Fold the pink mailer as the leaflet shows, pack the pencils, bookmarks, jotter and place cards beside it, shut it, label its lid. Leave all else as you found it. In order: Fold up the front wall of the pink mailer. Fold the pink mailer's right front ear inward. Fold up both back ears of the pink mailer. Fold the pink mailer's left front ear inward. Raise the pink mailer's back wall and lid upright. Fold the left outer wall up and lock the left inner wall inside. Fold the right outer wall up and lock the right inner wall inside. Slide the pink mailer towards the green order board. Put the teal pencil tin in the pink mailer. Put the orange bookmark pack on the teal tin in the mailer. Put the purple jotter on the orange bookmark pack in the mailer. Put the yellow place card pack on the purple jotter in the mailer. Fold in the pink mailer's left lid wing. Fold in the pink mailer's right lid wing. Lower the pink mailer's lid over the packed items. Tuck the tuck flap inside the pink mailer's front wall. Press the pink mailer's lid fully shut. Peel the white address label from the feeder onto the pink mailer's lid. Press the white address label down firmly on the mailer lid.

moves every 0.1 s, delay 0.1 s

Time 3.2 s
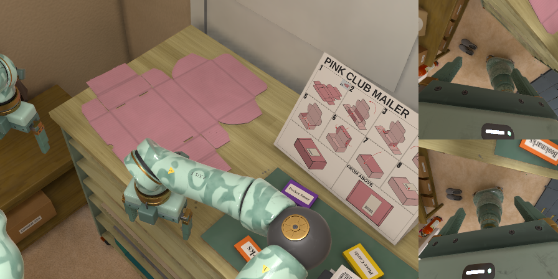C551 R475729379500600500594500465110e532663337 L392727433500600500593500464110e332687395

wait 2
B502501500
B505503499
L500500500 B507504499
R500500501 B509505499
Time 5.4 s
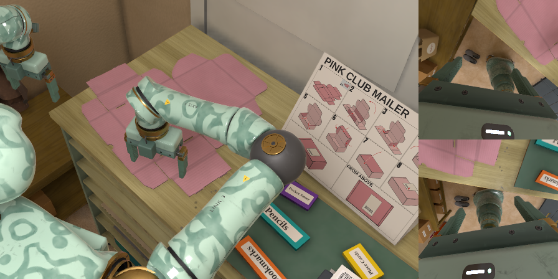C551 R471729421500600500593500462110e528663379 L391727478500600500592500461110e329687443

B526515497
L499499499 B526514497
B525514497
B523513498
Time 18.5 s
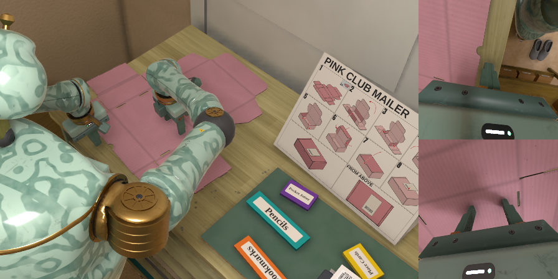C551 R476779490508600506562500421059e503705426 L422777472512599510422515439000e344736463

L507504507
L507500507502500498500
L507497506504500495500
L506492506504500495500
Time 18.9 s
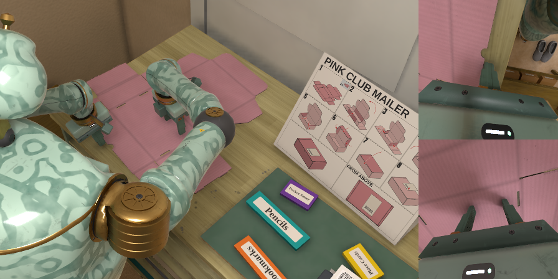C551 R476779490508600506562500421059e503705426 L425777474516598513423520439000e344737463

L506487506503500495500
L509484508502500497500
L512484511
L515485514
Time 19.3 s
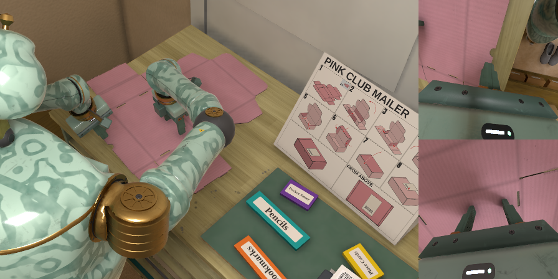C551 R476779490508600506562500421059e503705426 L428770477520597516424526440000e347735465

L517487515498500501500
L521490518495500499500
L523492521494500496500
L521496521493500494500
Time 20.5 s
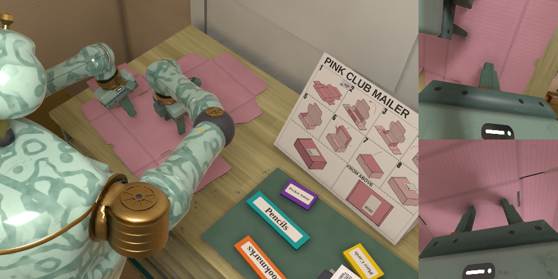C551 R476779490508600506562500421059e503705426 L446771495534594495427523435000e363733468

hold
hold
L500502502499500500500
hold
hold
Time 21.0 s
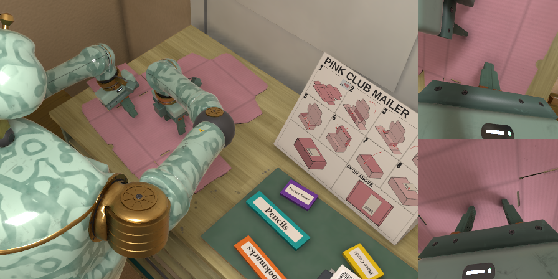C551 R476779490508600506562500421059e503705426 L446772495534594494427523435000e363733468

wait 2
L501501503
L501502503
L501502503
hold
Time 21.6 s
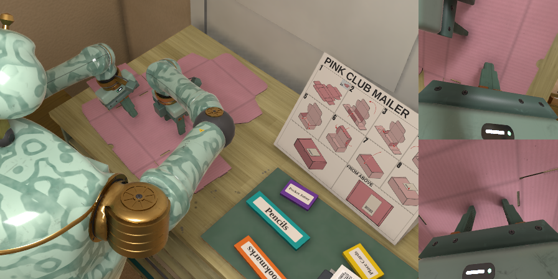C551 R476779490508600506562500421059e503705426 L446772495534594494427523435000e363733468

L501501502
hold
L497501498500500501500
L487500491500500504500
L477500483500501509500
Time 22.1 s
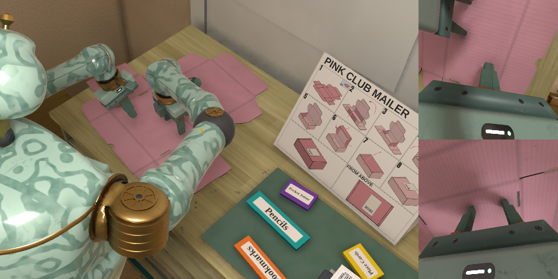C551 R476779490508600506562500421059e503705426 L444771493532595495427521435000e361733468

L470500475501502513500
L466500470501502516500
L465501467501501518500
L470504470500501517500
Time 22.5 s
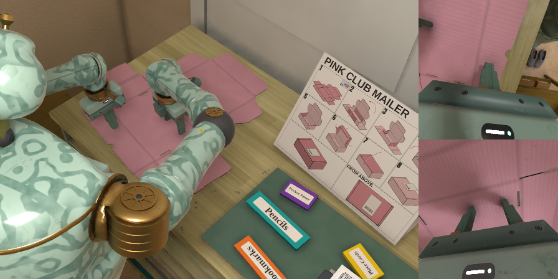C551 R476779490508600506562500421059e503705426 L429771480510599497422506437000e353730470

L478509478500501514500
L488513488500501509500e502502499
L496516497499500505500
L501515502
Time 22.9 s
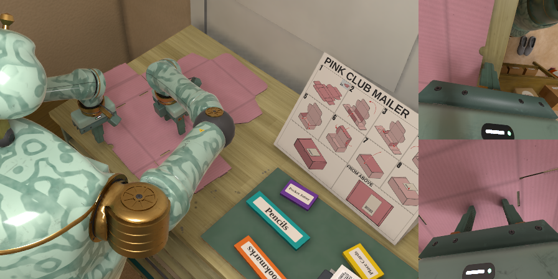C551 R476779490508600506562500421059e503705426 L423776473496600497422495438000e353730470

L504511505
L506508506
L508504507
L508503507
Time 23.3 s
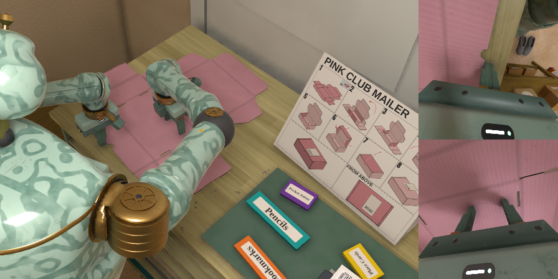C551 R476779490508599506562500421059e503705426 L424779474495600497422494438000e355731469

L507503506
hold
hold
L507502506
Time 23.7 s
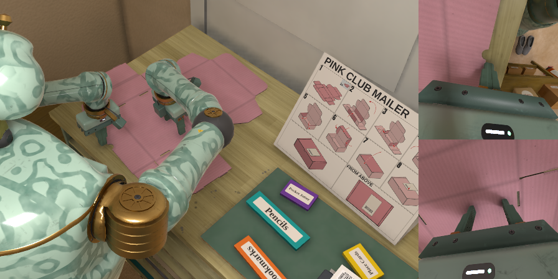C551 R476779490508599506562500421059e503705426 L424779474494600496422493438000e356731470

L507501507
L507499507502500498500
L507497505502500497500
L506495503
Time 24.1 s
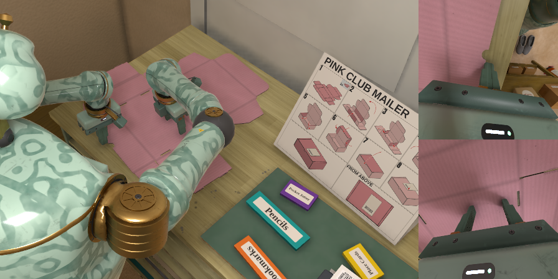C551 R476779491508599506561500421059e503705426 L425778475495600497422494438000e356731470

L506494503501500497500
L506493503502500497500
L507491503502500497500
L507490504502500496500
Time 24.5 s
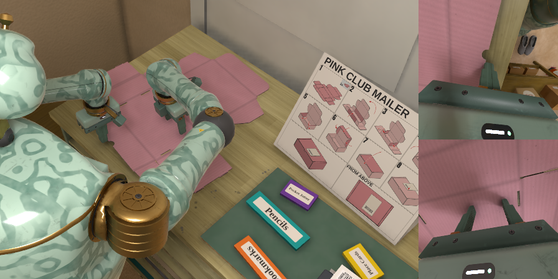C551 R476779491509599506561500421059e503705426 L425776476497600499422497438000e356730471

L507489504502500496500
L508488505502500496500
L510487506502500496500
L511487507503500495500
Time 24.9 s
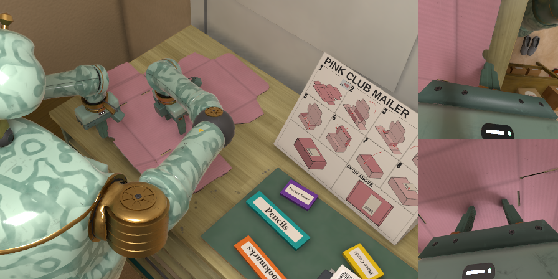C551 R476779491509599506561500421059e503705426 L427771477500600501421501438000e355727472

L511488507503500495500
L510493506
L507498504e502504498
hold
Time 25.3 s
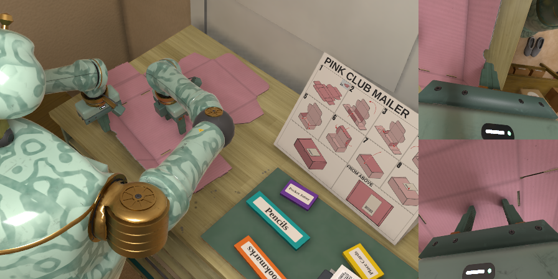C551 R476779491509599506561500421059e503705426 L428768478503600504422505438000e356727473

hold
L496505496502501496500
L487510491503501494500
L487516491503501495500
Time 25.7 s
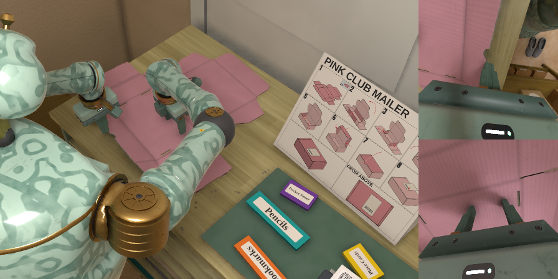C551 R476779491508599506561500421059e503705426 L426770476507600506421509439000e350730470

L491520495503501496500
L496520499502500497500
L501517502501500498500
L504511504501500499500
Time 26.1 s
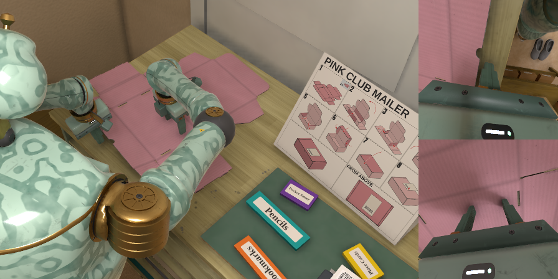C551 R476779491508599506561500421059e503705426 L424778474512599509421515440000e345735465

L506504505
L507499506502500498500
L507496507503500495500
L506492506504500494500e497503496
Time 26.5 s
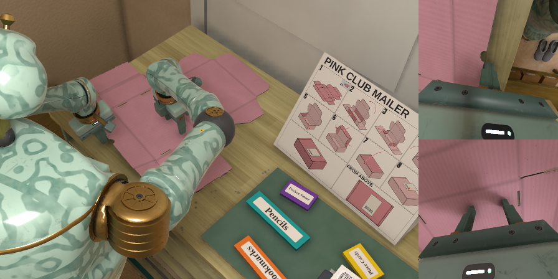C551 R476779491508599506561500421059e503705426 L426778476516598512422520440000e346736464

L506487506504500495500e498501498
L509484509503500497500
L513483511501500499500
L517484514
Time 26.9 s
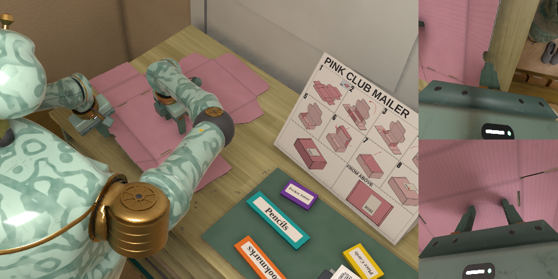C551 R476779491509599506561500421059e503705426 L429771478520597516423526441000e348735465

L520487517498499501500
L523491520495499499500
R497517497499499502500 L525493523494500496500
L523497522493500494500
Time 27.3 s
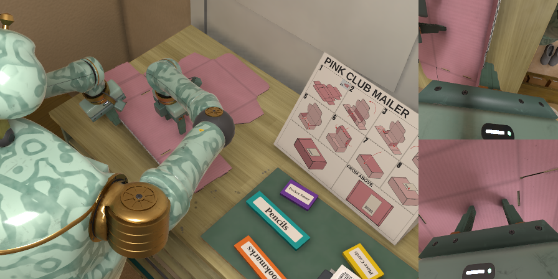C551 R476779491508599506561500421059e503705426 L438766485522597510424524440000e357731469

L519501521493499494500
L516505520494499494500
L514508519495500495500
L510511516495500496500
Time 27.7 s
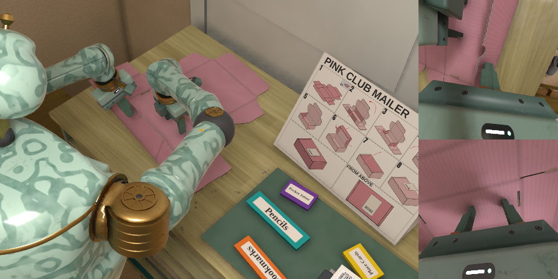C551 R476779491508599506561500421059e503705426 L445767492530595499425523437000e362731469

L508512514495499496500
L505511511497499497500
L503510510499500498500
L502509508
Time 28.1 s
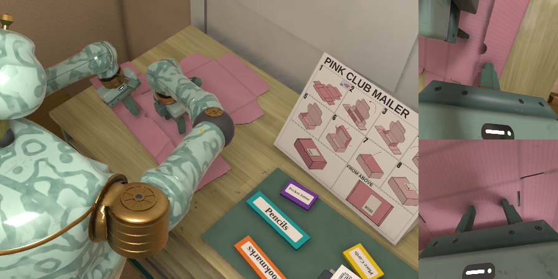C551 R476779491508599507561500421059e503705426 L448770495535593494426523436000e364732469

L500507506500499501500
hold
hold
hold
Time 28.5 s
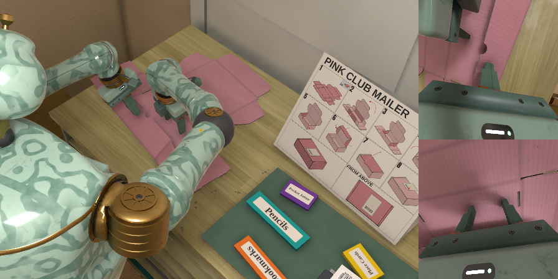C551 R476779491508599506562500421059e503705426 L448771496535593493426523436000e365732469

hold
hold
L494495504501497504540
L489483503501495507540e498491507
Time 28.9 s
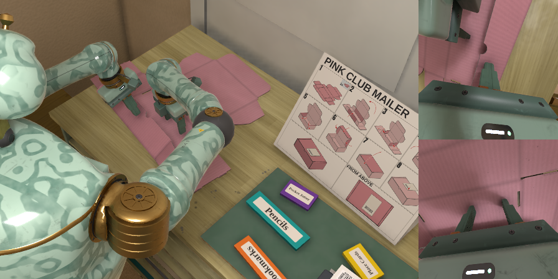C551 R476779491508599506562500421059e503705426 L447770496533594494427521435015e364731469

L487472502500494509540
L485469499500495511522
L482473498501499513500
L480483498502505515500
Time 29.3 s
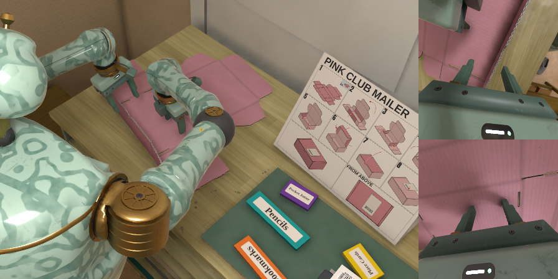C551 R476779491508599506562500421059e503705426 L440758495518598497428511431062e363723475

L481494499503509515500
L485505500502509513500
L492518502501506508500
L499528503
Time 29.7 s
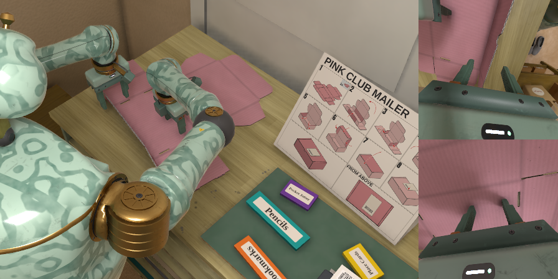C551 R476779491508599506562500421059e503705426 L434759495501600500420501440062e364719477

L502530503500501501500
L503526503e505518490
L502516502
hold
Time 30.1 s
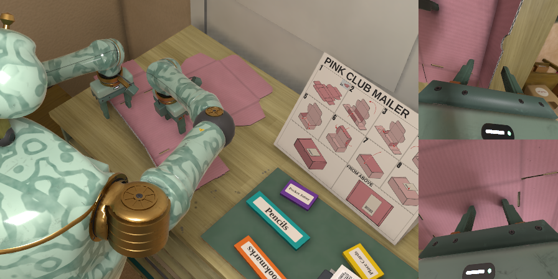C551 R476779491508599506562500421059e503705426 L435770496500600500419500441062e366725473

hold
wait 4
L501500500
hold
hold
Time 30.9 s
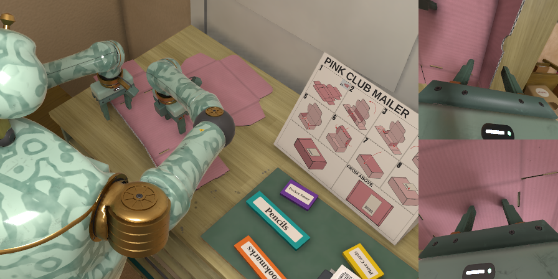C551 R476779491508599506562500421059e503705426 L435770495500600500419500441062e366725473

hold
R499506495 L503501503500500500460
R499494494 L506502505500500500460
R502476495 L504501503500500500460
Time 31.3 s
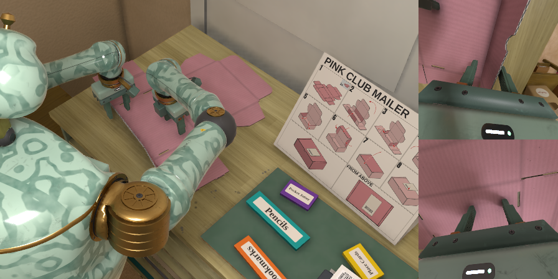C551 R476778490507600505562500422059e505704425 L436770497500600500419500441022e368725473

R502462496 L501499500500500500478
R500473496
hold
hold
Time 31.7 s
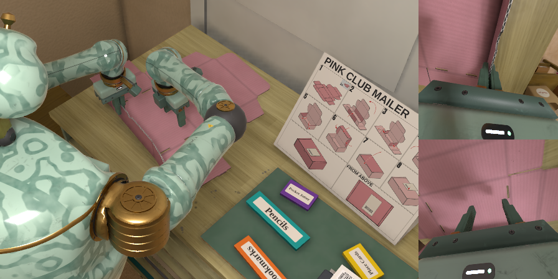C551 R476768488507600506562500422059e509699425 L436770497500600500419500441002e368725473

hold
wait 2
R500500500
hold
L499500499
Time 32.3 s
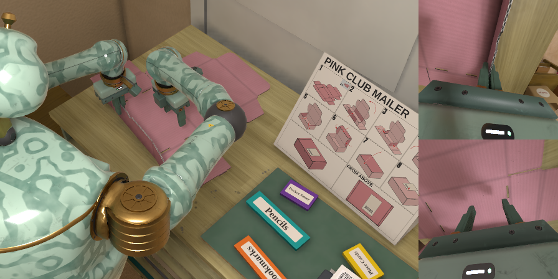C551 R476768489507600506562500422059e509699425 L436770497500600500419500441002e368725473

hold
L499500499
hold
hold
R501483493500500500460 L496500494500496500500
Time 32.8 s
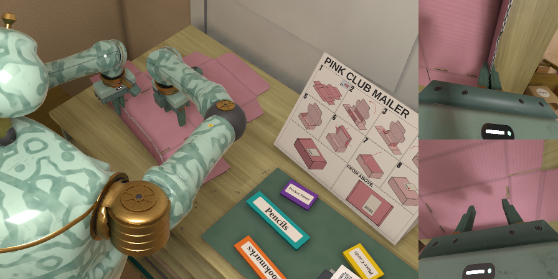C551 R476768489507600506562500422059e508699425 L436770497500600500419500441002e368725473

R501468484500498500460 L492500487500492500500
R498471470500494502460 L489500483500489500500
R494482458500489504479 L489500482500488500500
R492492450500485506500 L489500482500489501500
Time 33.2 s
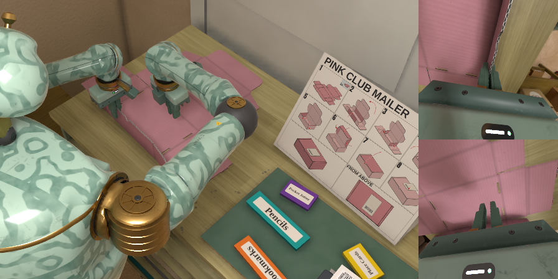C551 R476757479505600507567502426000e519692418 L432770491501600501428501431002e361726473

R490497445500483507500 L489500483499489501500
R489499442501483507500 L488500483499488500500
R489499442501483507500 L488500482500488500500
R489499445500483507500 L489500481500488500500
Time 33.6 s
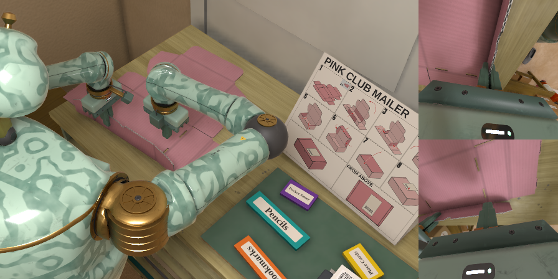C551 R471756456493599509583511445000e533694404 L427770484501600501442501419002e355726473

R490502454499485506500 L489500482499489501500
R493513475499491504500 L489500484499490501500
R496525496 L491500487499491500500e491501497
R496535507 L495500493
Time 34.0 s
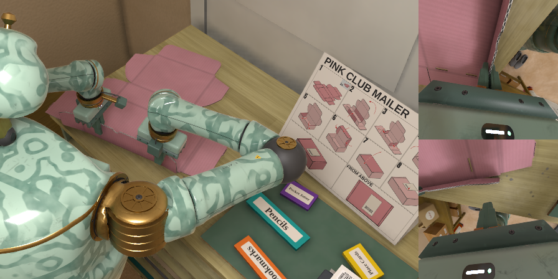C551 R468759441484598508590517460000e536699398 L423770476500600501457501410002e350725473

R497539510 L499500498500499500500
R506529513
R515515518
R518506524502500502500
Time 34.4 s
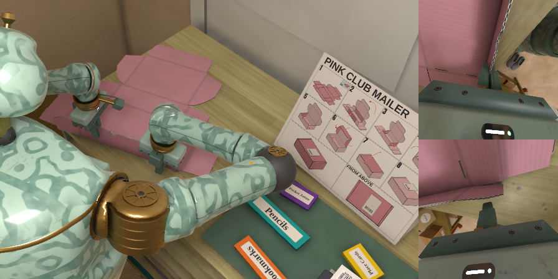C551 R469773446484599507590517460000e533707399 L422770475500600501459501409002e350726473

R514501528503500504500
R505499531503500505500
R494499532502500505500
R483499529503500505500 L499500499
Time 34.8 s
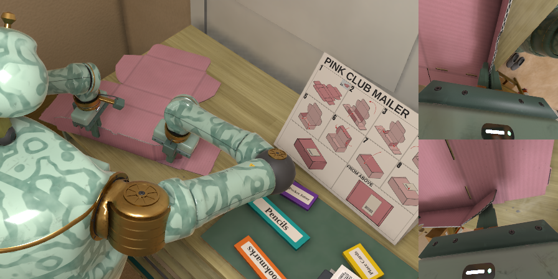C551 R473774459478597510589524461000e530708401 L422770475500600501460501408002e350726473

R475499523503501506500
R470499512503501505500
R469499502503500504500
R473500494502500503500
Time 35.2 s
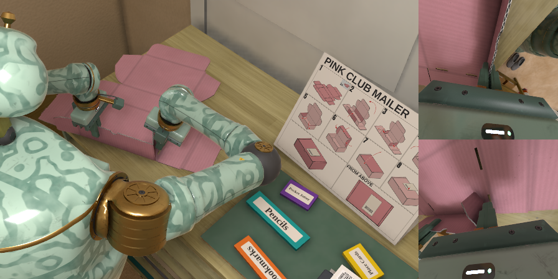C551 R462774467471595513587532461000e525711407 L422770475500600501460501408002e349725473

R479500490
R488500493
hold
hold
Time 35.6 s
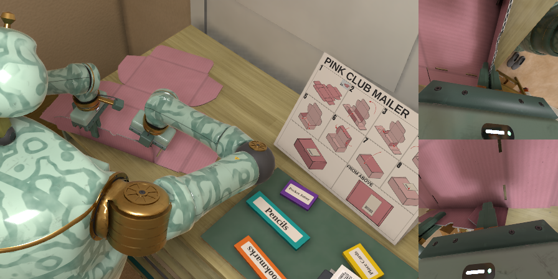C551 R455774465470594514586534462000e523712408 L422770475500600500458500409002e349726473

hold
L500500500500500500500
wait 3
L500500500500500500500
hold
hold
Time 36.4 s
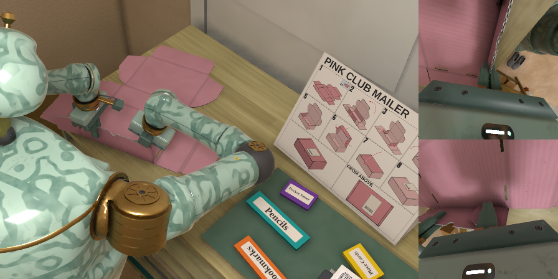C551 R455774464469594514586534462000e523712408 L422770475500600500457500410002e349726473

hold
R501498500 L500500500500500500540
R504494504 L500500500500500500540
R507488508499500499500 L500497499500499500540
R509482510498500497500 L500486499500497500520
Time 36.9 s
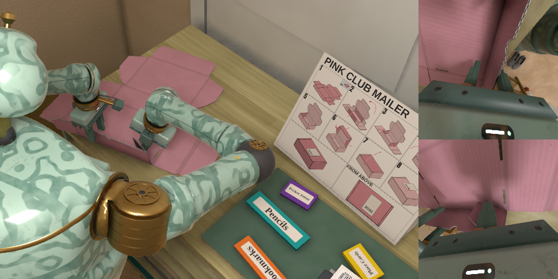C551 R456771466470594514586533461000e524710409 L422770475500600500457500410045e349725473

R510476511499500497500 L499473500
R509471510499500497500 L498462500500498500500
R510470508498500496500 L496459504499495500500
R518477510497500495500 L491473518499483500500
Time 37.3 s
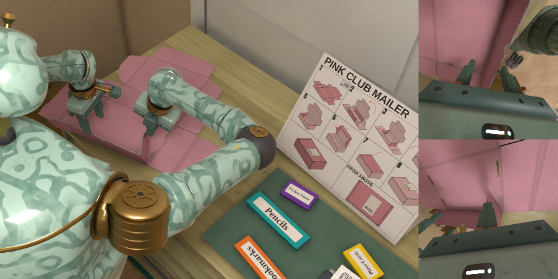C551 R461760471475596511588528461000e524701412 L421755476500600501462501407056e349714479

R527486512497500494500 L487489533500470500500e488487503
R534494514497500493500 L485499542500464500500e487494500
R539499516497500493500 L484502544500462500500e489495500
R540501516497500493500 L484503544500461500500
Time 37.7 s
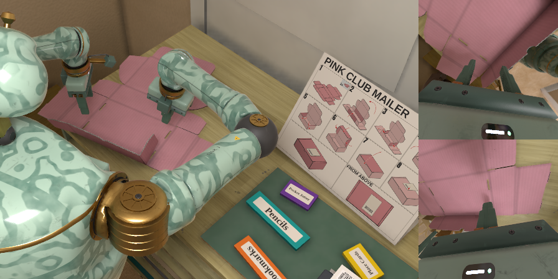C551 R475756477484599507590517460000e524696414 L415753493500600500513500401056e344709480

R539503515497500492500 L484504545501461500500
R537507515497500492500 L486506546502462500500
R534511515497500492500 L488510546502464501500
R531515514498500493500 L492517548502466501500
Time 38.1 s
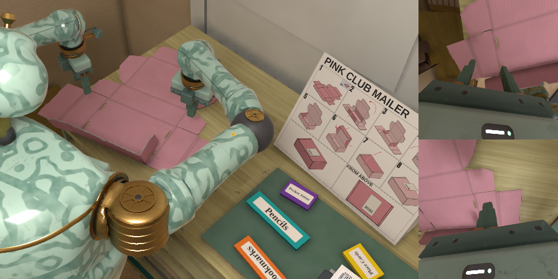C551 R492759484495600501591505459000e521696417 L409756514499600500566501425056e344707480

R528516513498500493500 L495521547503469502500
R523514510498500494500 L497519540503474502500
R516510507499500496500 L498514530502481502500
R508505503500500497500 L499508516502490501500
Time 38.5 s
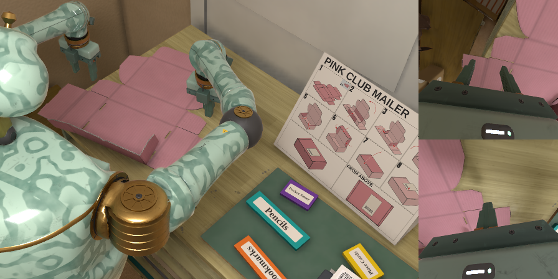C551 R502765489503600498591496459000e516698420 L407764531495600501590505457056e355708482

R502501501
hold
hold
hold
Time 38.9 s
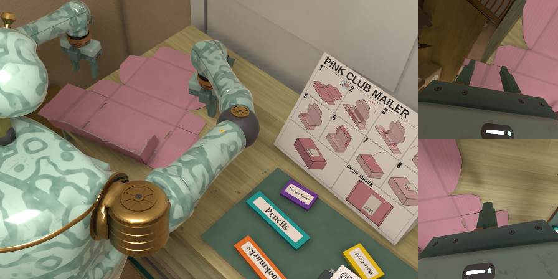C551 R503766489504600498591495459000e515698421 L407765533495600502591505459056e356708482

L500499499500500500500
L500499499
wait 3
L500499500
L501499500
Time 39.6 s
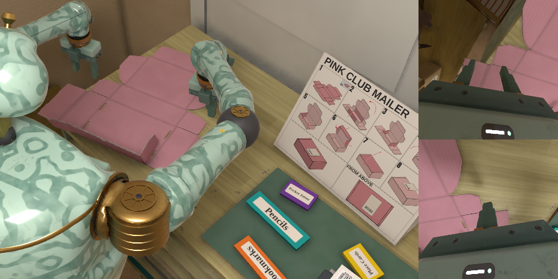C551 R503766489504600498591495459000e515698421 L407765533495600502591505459056e356708482

hold
hold
hold
R497507495500502500500 L498507501500502500460
R495515490500504500500 L496514503500504500460
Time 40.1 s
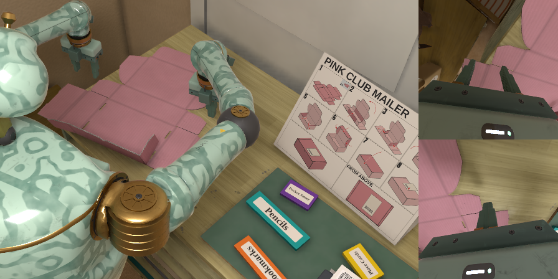C551 R503766489504600498591495459000e515699420 L407765533495600502591505459050e357709482

R494519487500504500500 L496518503500504500465
R493520488500504500500 L497520503500504500500
R494520493500503500500 L498521502
R496520498 L500520500501501500500
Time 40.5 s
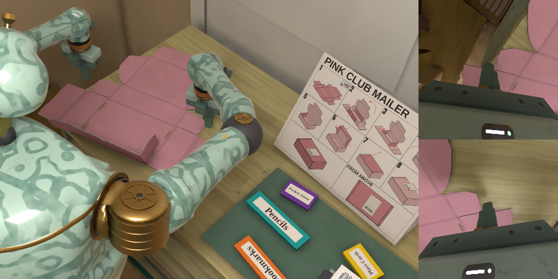C551 R500775484504600498588495453000e517703418 L406774534495600502588505453000e359712480

R498514500 L501515499
R498509500 L502508498
R498503501 L503502498
R496503502 L504502497
